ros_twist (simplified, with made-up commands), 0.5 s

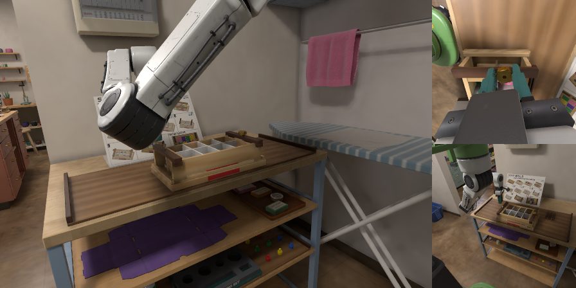R 695 128 991, 1 1 -100, 98 20 1, 30. Base. Camera -55 347 1162, 83 -49 -26, -52 -86 -5

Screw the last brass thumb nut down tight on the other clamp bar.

twist: {linear: {x: -0.030, y: -0.040, z: 0.024}, angular: {x: 0.01, y: 0.00, z: 0.35}}
gripper: {position: 0.016}
cmd_vel: {linear: {x: 0.000, y: 0.000}, angular: {z: 0.000}}
